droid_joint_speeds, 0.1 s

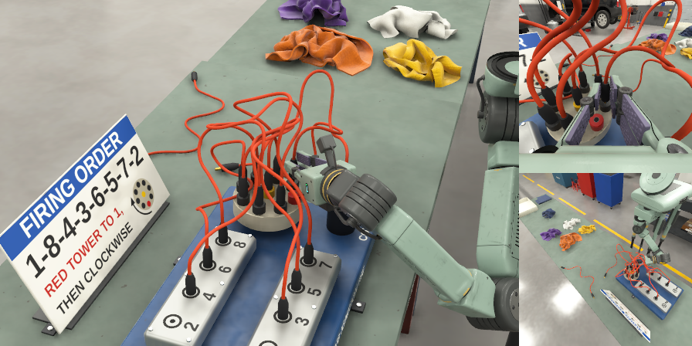R joints -109 46 49 117 66 87 38, 562 261 160, 74 -61 -30, -64 -77 0, 15. Torso joints 619. Base. Camera 144 1297 911, 36 -74 -57, -90 -43 0

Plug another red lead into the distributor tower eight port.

[-0.01, -0.02, 0.12, -0.02, 0.16, 0.06, 0.01, 1.00, -0.001, 0.000, 0.000, 0.00]
